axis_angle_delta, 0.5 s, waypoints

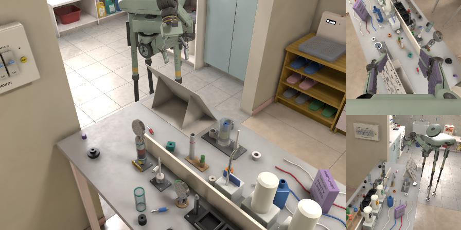R 794 265 1296, 58 27 -76, 42 -91 0, 78. Base. Camera 1951 455 1944, -76 -14 -64, -17 99 -1

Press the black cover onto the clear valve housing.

position: -0.1 -0.1 0.1
base: -0.6 -8.8 -2.3
